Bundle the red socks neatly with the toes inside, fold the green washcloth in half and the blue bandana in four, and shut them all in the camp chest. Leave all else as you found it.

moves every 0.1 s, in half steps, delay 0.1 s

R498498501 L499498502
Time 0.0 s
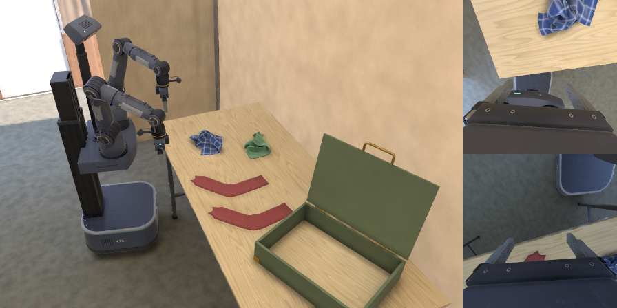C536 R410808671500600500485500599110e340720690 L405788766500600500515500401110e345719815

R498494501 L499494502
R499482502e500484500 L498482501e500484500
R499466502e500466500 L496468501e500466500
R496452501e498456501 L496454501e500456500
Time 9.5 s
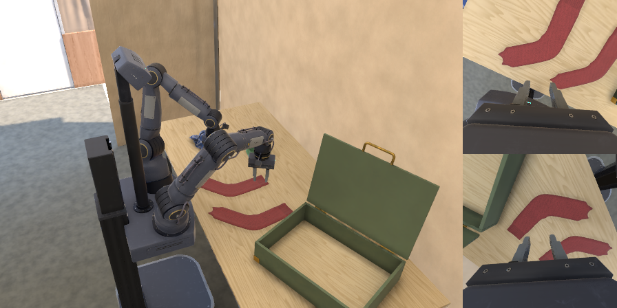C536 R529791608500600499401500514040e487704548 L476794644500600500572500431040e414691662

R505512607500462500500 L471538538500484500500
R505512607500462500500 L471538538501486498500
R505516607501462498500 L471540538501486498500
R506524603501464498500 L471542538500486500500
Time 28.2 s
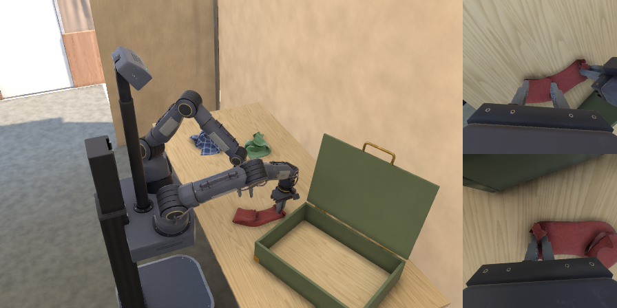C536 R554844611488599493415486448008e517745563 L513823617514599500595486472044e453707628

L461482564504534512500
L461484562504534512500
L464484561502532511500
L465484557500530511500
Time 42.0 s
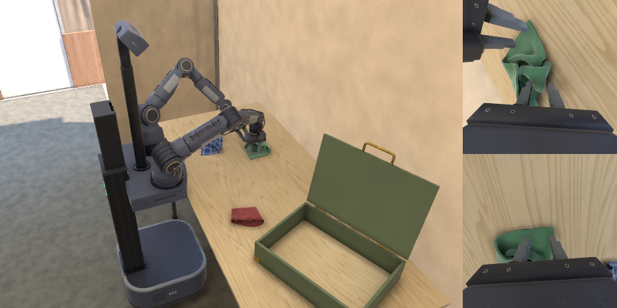C536 R530839722500600500406500466040e495745661 L521836751552582479424557531032e434735778

R499520497 L519516490
R499516497 L524506488
R499512497503500499490 L525500486500498500492
R501510498 L517502490
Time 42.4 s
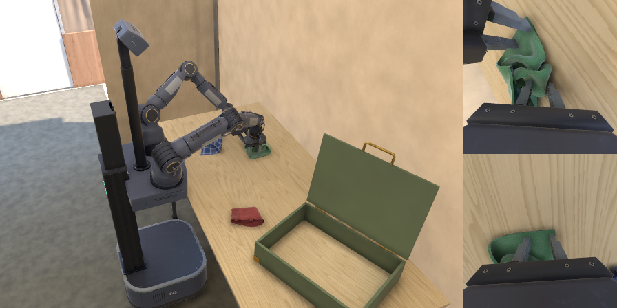C536 R530843722500600500406500466040e496747662 L524841750552583479424556531032e438739777

R503508499500500500490 L506502496500500500490
R503508499497500501490 L500504500
R501508498499500502490 L498504499500500500490
R503508499500500500490 L498504499501500498490
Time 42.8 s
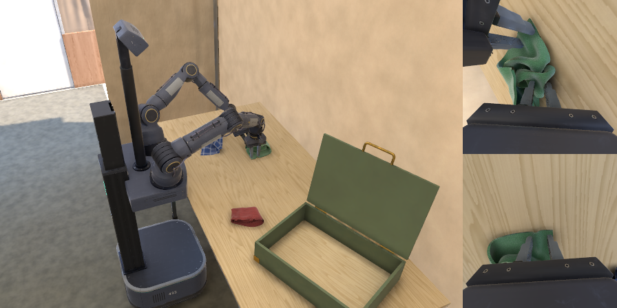C536 R530844723500600500406500466030e496748662 L527841749552583479423556531022e440740776

R503508499500500500490 L496504499501500498493
R501508498500500500490 L496504500500500500494
R499508497500500500490 L496504500
R499506497500500500492
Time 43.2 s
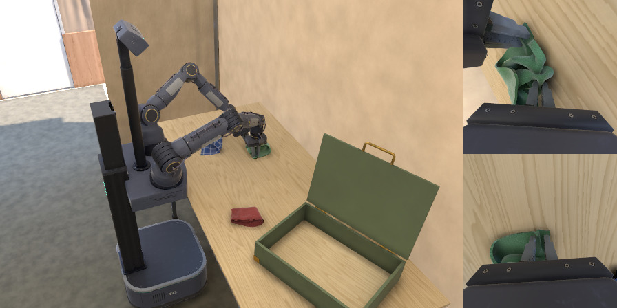C536 R531844723500600500406500466017e496749662 L527842749553582479424557531007e440740776

R499506497500500500495 L498500499
R497504497 L496498499
R497502497
hold
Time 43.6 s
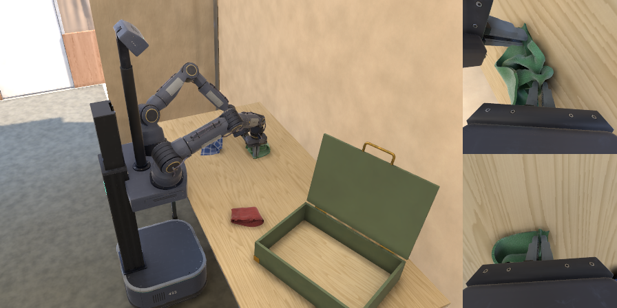C536 R532843723500600501406501466005e496748662 L526842749553582478424557531007e439740776

L498498499
R497504497499500502490
hold
L498500499
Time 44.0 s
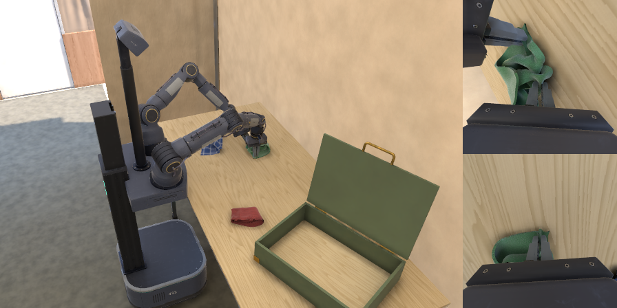C536 R532843723500600500406500466004e496749662 L526842749553582479424557531007e439740776

R497500497 L498498499
R495482496 L497482497
R494460493 L495462496
R494428489 L493434491501498503500
R490406483 L490416487500496506500
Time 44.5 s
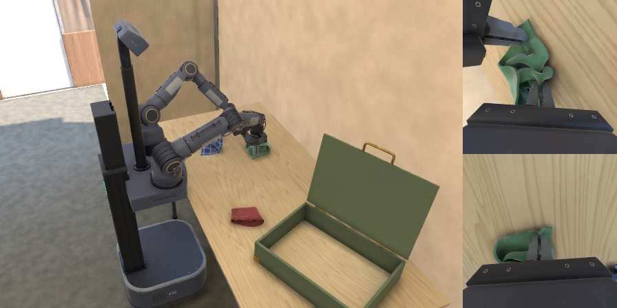C536 R531840722499600500406499466004e496746661 L526838749553582479424557531006e438737776

R486394475e487436463 L483402483499492508500
R482396469e485436456 L478400480498490510500
R479400461e482436452 L472400474497490512500
R474404456500498500500 L469404469497488514500
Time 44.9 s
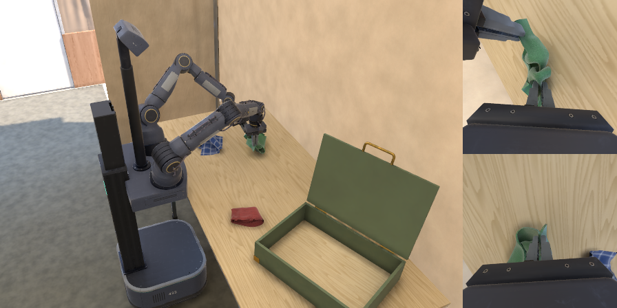C536 R529819718500600500406500466004e493732654 L523819746549585481419553526006e432723770

R471410448 L465410465496486516500
R469414443 L459414462497482518500
R464418434 L450418457498480521500
R459424428 L446426451498478523500
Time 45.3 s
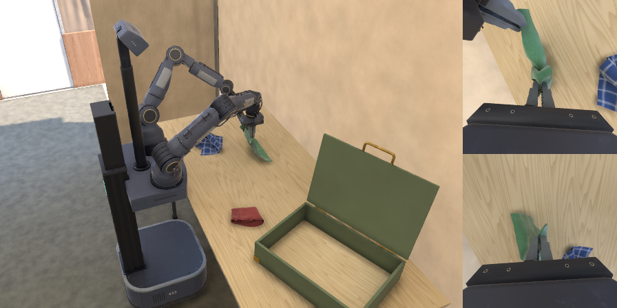C536 R523800708500600501406500466004e487718641 L516800739542589483412544516006e423710762

R457436423 L445436448498476523500
R457442419500498500500 L441440447499474525500
R454450415 L437450443501472526500
R453456413 L435458442503472525500
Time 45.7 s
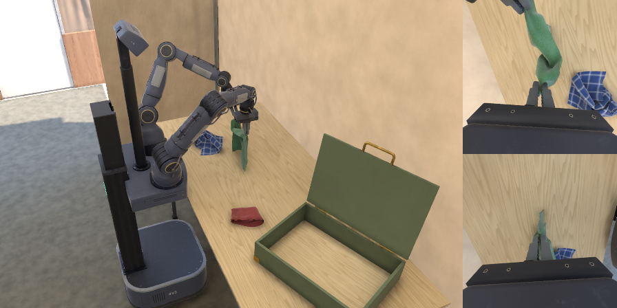C536 R515786692500600501406501465004e477706626 L504786729529595488404529500006e416701753

R454468415497498501500 L435468442503472525500
R456474416 L435474442503472525500
R457480419 L436480445504472523500
R459484424 L439486448506472522500
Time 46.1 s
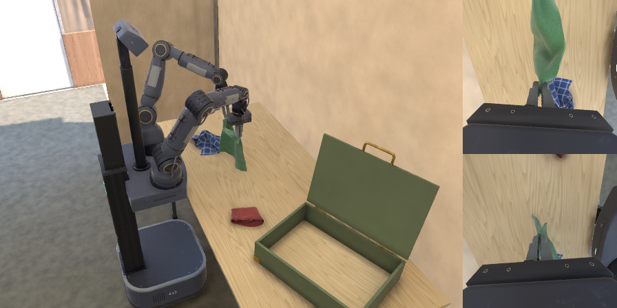C536 R505779674500600500407500464004e463698611 L491779717513599495403512480006e413697746

R465488437 L448490456506478517500
R477492454500498500500 L465494469504484512500
R487496478 L482496485
L493498495
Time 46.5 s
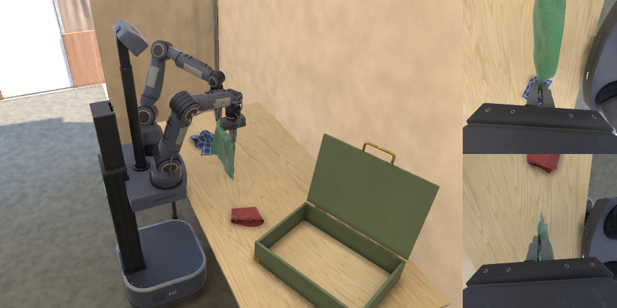C536 R498776660500600500407500464004e450695603 L480776707501600500407501464006e413695742

L496498499499500502500
hold
hold
hold
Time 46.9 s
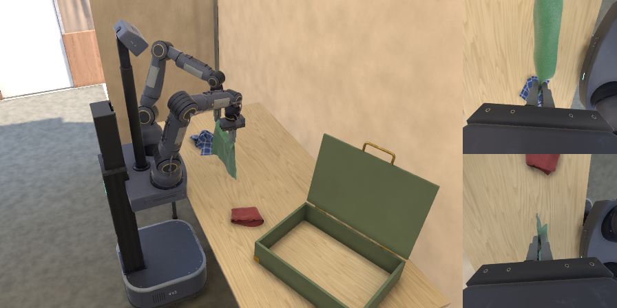C536 R498776660500600500407500463004e449695602 L480776707500600500407500463006e413695742

hold
L497500503
hold
hold
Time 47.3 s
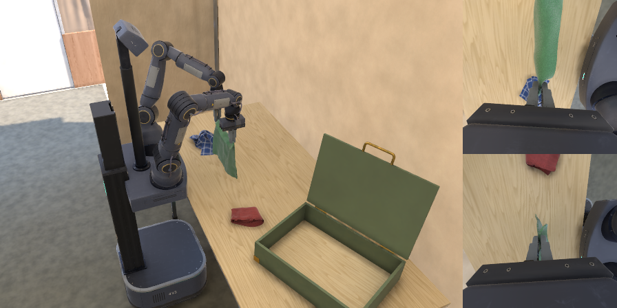C536 R498776660500600500407500463004e449695602 L480776707500600500407500464006e413695742

hold
hold
hold
hold
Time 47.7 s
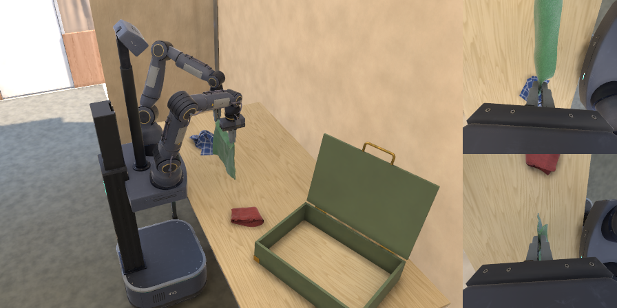C536 R498776660500600500407500463004e449695602 L479776707500600500407500464006e413695742

hold
hold
hold
hold
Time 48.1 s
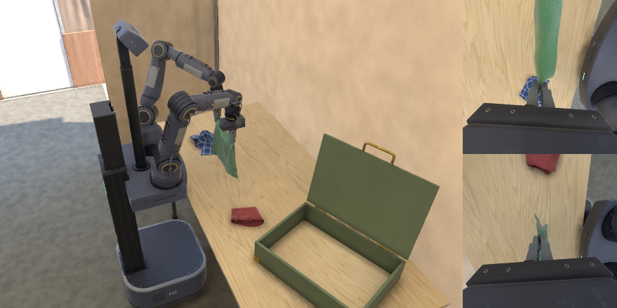C536 R498776660500600500407500463004e449695602 L479776707500600500407500464006e413695742

hold
hold
hold
hold
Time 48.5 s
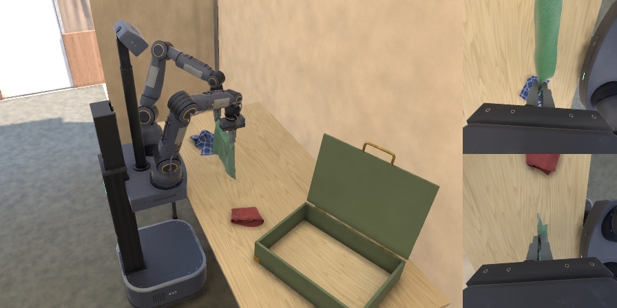C536 R498776660500600500407500463004e449695602 L479776707500600500407500464006e413695742

hold
hold
hold
hold
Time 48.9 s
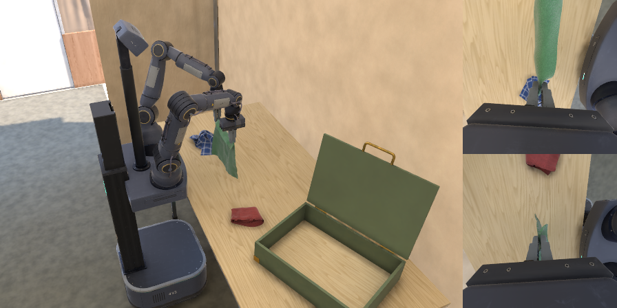C536 R498776660500600500407500463004e449695602 L479776707500600500407500464006e413695742

hold
hold
hold
hold
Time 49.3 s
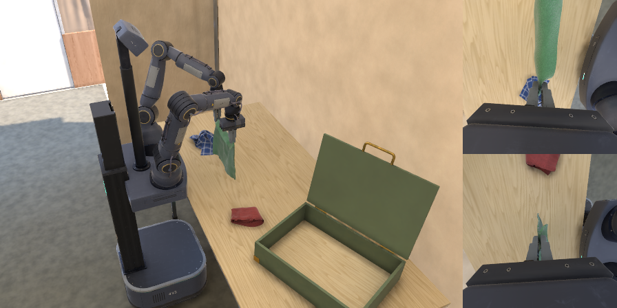C536 R498776660500600500407500463004e449695602 L479776707500600500407500464006e413695742

hold
hold
hold
hold
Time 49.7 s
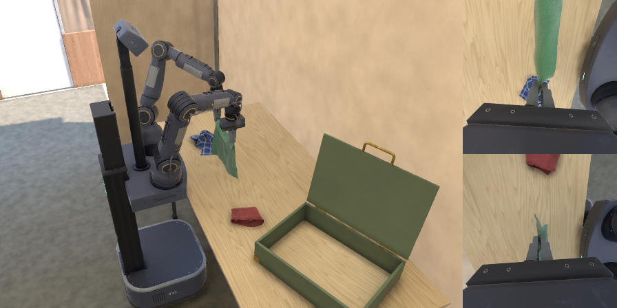C536 R498776660500600500407500463004e449695602 L479776707500600500407500464006e413695742

hold
hold
hold
hold
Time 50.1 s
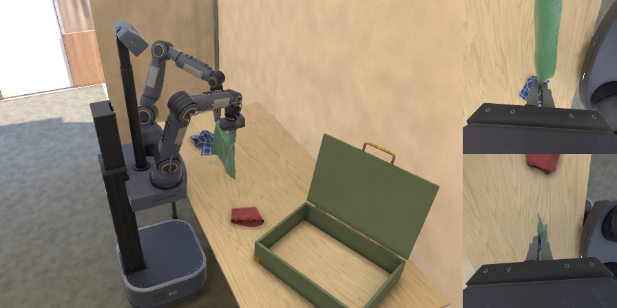C536 R498776660500600500407500463004e449695602 L479776707500600500407500464006e413695742

hold
hold
hold
hold
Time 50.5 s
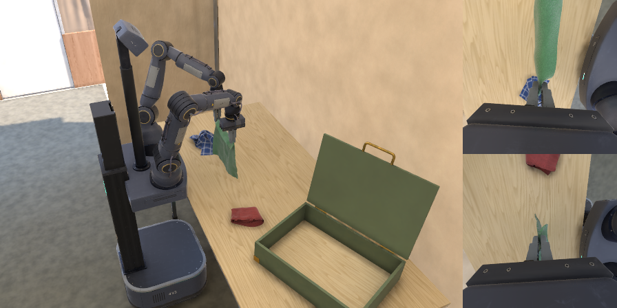C536 R498776660500600500407500463004e449695602 L479776707500600500407500464006e413695742

hold
hold
hold
hold
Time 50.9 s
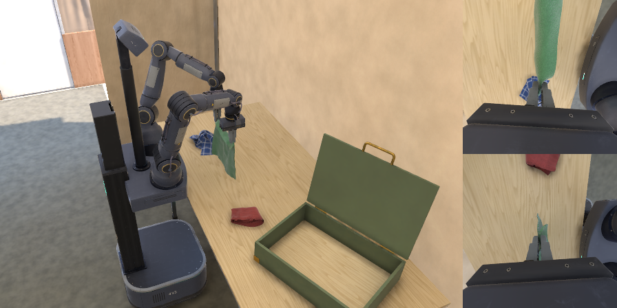C536 R498776660500600500407500463004e449695602 L479776707500600500407500464006e413695742

hold
hold
hold
hold
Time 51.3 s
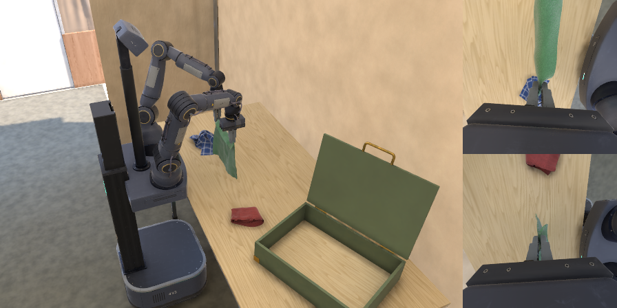C536 R498776660500600500407500463004e449695602 L479776707500600500407500464006e413695742

hold
hold
hold
hold
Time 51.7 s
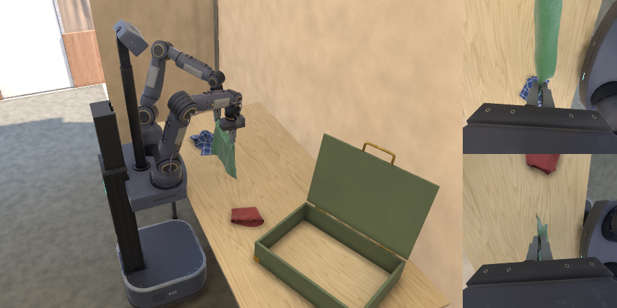C536 R498776660500600500407500463004e449695602 L479776707500600500407500464006e413695742

hold
hold
hold
hold
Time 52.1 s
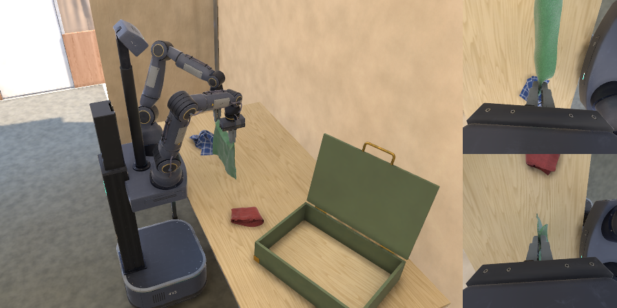C536 R498776660500600500407500463004e449695602 L479776707500600500407500464006e413695742

hold
hold
hold
hold
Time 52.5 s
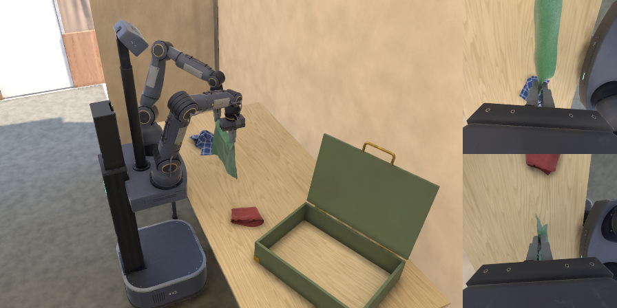C536 R498776660500600500407500463004e449695602 L479776707500600500407500464006e413695742

hold
hold
hold
R477502493 L477500493
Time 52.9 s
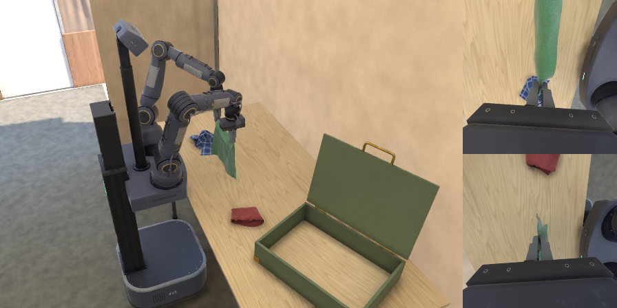C536 R498776660500600500407500463004e449695602 L479776707500600500407500464006e413695742

R453506484 L455504484
R426510471 L427506473
R410514462 L408508466
R398516458 L396508463
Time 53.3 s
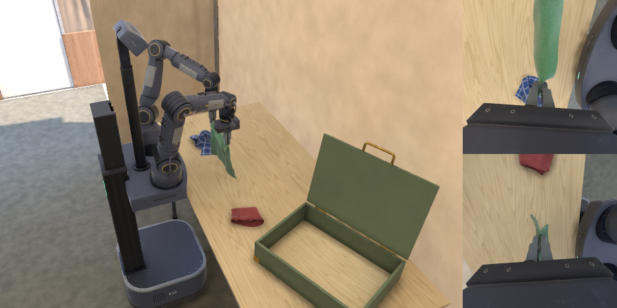C536 R490778656500600500407500463004e442693599 L471777704500600500407500464006e407694742

R394516458 L392510462
R396518459 L394512463
R410522462 L407514468
R454534480 L453528484
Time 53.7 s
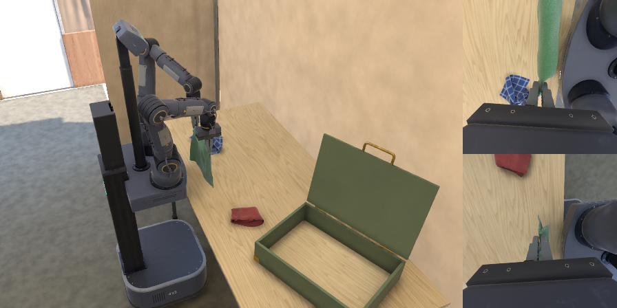C536 R468781647501600500407501463004e420694593 L450780696501600500407501464006e394692742

R506544502 L506542502
R550544520 L552544521
R571536526 L574536531
R586532532 L589534537
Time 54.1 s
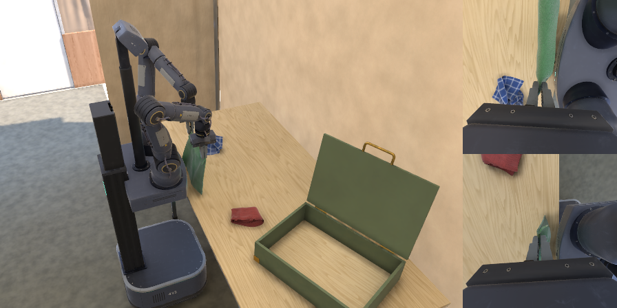C536 R466790646500600500407500463004e423694594 L447787695500600500407500464006e396692742

R589532535 L594534539
R589540535 L595542537
R586548534 L590552538
R580560531 L583564535
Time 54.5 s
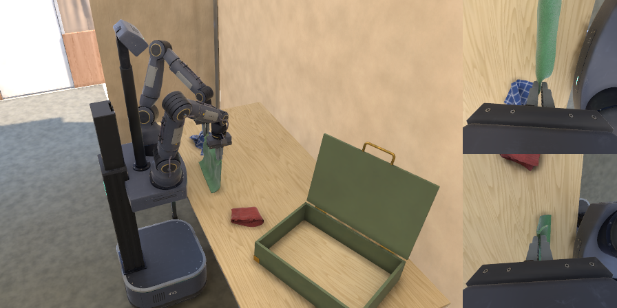C536 R485798654499600500407499463004e448694601 L467795703499600500407499463006e413695741

R576570530 L577574533
R571576526e599548537 L573580529
R568578524 L571582528
R564576523 L568580529
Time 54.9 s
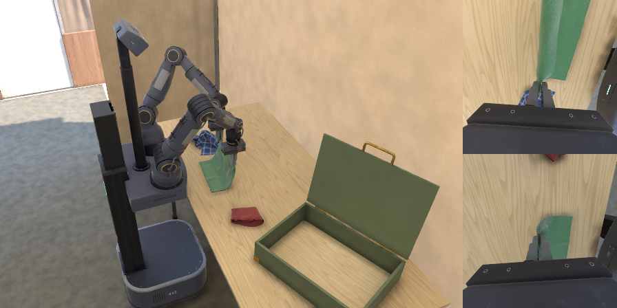C536 R501812660499600500407499463004e470702610 L484810709499600500407499463006e431704741

R561574524 L563578527
R550564520 L551570522
R539556515 L541560516
R531548510 L531552514
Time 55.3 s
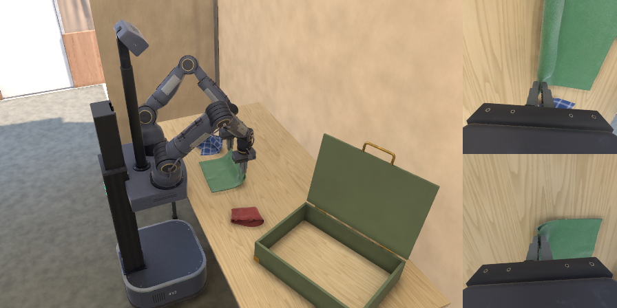C536 R513828665499600500407499463004e485714617 L497827715499600500407499463006e445716742

R526546510 L527550513
R524544510 L523548511
R520538508500500500510 L522540511501500498505
R517522507500500500507 L518524509
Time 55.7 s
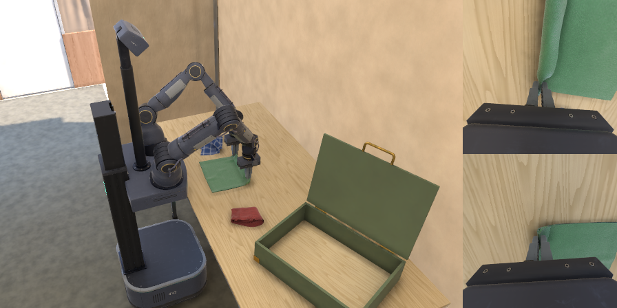C536 R519838667500600500407500463004e492721622 L503838717499600500407499464006e453724742

R513506505501500498519 L512506507500500500516
R511500504 L509500504
R510498506500500500520 L509498504500500500512
R510498506 L511498504
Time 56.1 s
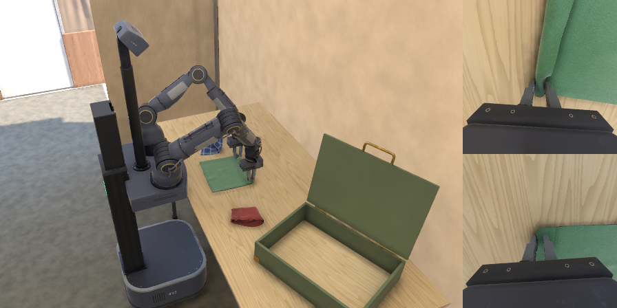C536 R523841668500600500407500463017e494725623 L506841719499600500407499464022e455728742

R509494506 L511496504
R506480502 L506482502
R500464500 L500462500
R491446496 L488444497
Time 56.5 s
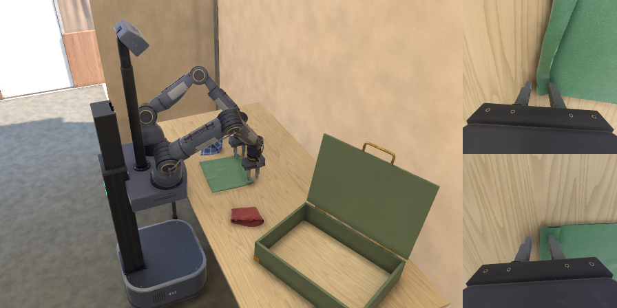C536 R525840669499600500407499463034e495725623 L509840720499600500407499464034e455728742

R476440490501500498510 L473440492501500498510
R453458477 L444460484
R433486467 L419488477500500500500
R428504463 L411502474
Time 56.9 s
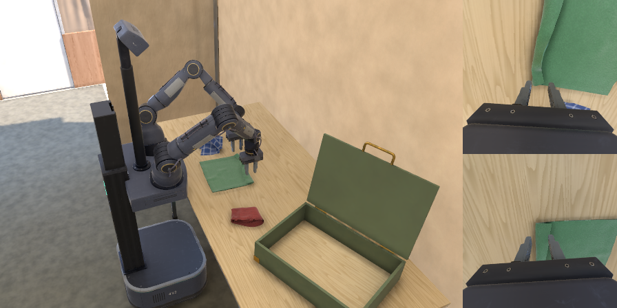C536 R520830667500600501407501463034e488717619 L503830718501600501407501464034e449719742

R431506467 L417506476
R442504473 L432506482
R456502481 L449504487
R478502489 L473500492
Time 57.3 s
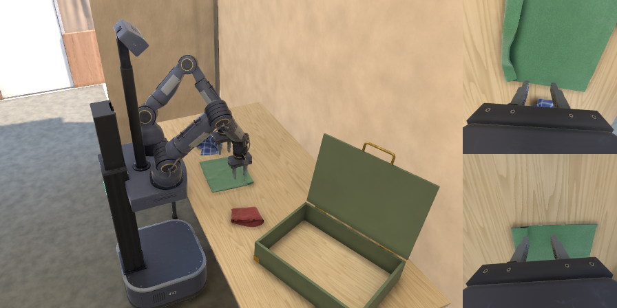C536 R506831660500600501407501464044e482711616 L486831713500600501407501464044e443713740

R493500497
hold
L497500501
R497502501 L497502501
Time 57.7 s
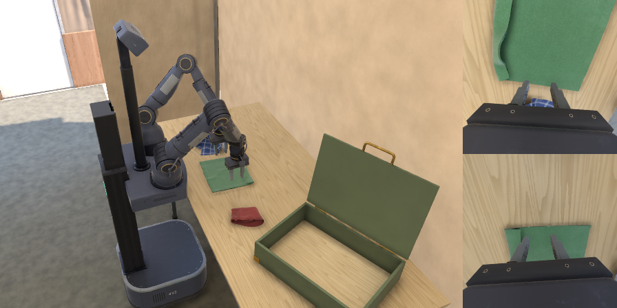C536 R504831659500600501407500464044e481710615 L483831712500600500407500464044e442711739

R496518505500504500500 L507518505500504500500
R494536509498510499500 L516536508500510500500
R496546511500510500500 L515548510500510500500
R496546509500508500500 L512546509500508500500
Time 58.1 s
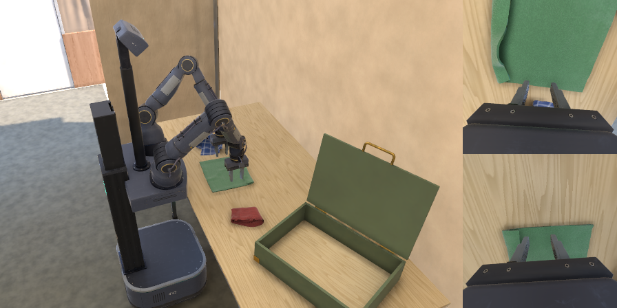C536 R503835660500600500406500467044e484712618 L485835713500600500406500467044e445714740

R497540503 L505538504
R497532501500502500489 L500532500498502499489
R499518502 L500520500
R500508500500500500490 L500508500501500498490
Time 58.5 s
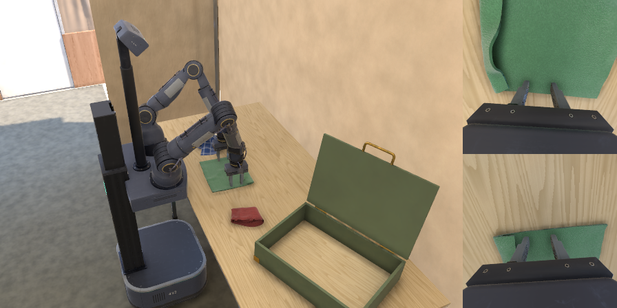C536 R503844661500600500405500470044e489717624 L486844714500600500405500470044e450720739

R502508501 L502508501
L502508501500500500490
R502508501500500500490 L503508503500500500490
R502508501500500500490 L503508503500500500490
